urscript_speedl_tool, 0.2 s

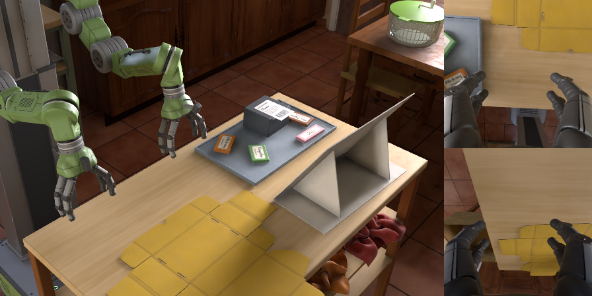R -312 929 1047, 17 97 -15, 66 0 76, 109, tips 18 -63 147, 18 63 147, -18 63 147, -18 -63 147. L -85 928 1308, 17 97 -15, -66 0 -75, 110, tips 18 63 147, 18 -63 147, -18 -63 147, -18 63 147. Base. Camera 1068, 1 59 81, 100 -3 0

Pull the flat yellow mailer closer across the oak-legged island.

speedl(in_tool([-0.090, 0.050, 0.080, -0.03, -0.19, 0.01]), a=5) # right
rq_move(64) # right
set_thumb([0.000, 0.019, 0.000]) # right
set_index([0.000, -0.044, 0.000]) # right
set_middle([0.000, -0.044, 0.000]) # right
set_ring([0.000, 0.044, 0.000]) # right
speedl(in_tool([0.094, 0.042, 0.081, -0.01, 0.19, 0.00]), a=5) # left
rq_move(64) # left
set_thumb([0.000, -0.019, 0.000]) # left
set_index([0.000, 0.044, 0.000]) # left
set_middle([0.000, 0.044, 0.000]) # left
set_ring([0.000, -0.044, 0.000]) # left
set_base([0.000, 0.000, 0.00])
